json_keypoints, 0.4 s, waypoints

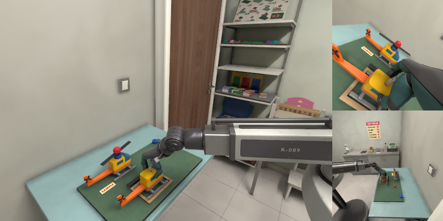R 676 121 95, 0 0 -100, 98 -20 0, 45, tips 16 15 122, 23 75 123, 6 75 123, -8 29 64, -17 30 56. Base. Camera 351 610 613, 43 -82 -37, -88 -47 2
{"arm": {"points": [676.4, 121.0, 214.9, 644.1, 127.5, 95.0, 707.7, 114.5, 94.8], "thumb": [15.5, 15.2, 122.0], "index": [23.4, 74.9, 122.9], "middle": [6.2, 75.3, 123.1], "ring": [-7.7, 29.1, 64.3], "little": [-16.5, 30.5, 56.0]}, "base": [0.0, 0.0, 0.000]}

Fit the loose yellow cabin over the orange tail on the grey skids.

{"arm": {"points": [676.9, 121.0, 214.3, 646.0, 127.2, 94.4, 706.6, 114.8, 94.1], "thumb": [15.5, 14.2, 122.0], "index": [23.6, 76.0, 122.9], "middle": [6.3, 76.3, 123.1], "ring": [-7.7, 29.1, 65.4], "little": [-15.5, 30.5, 56.0]}, "base": [0.1, 0.0, 0.000]}
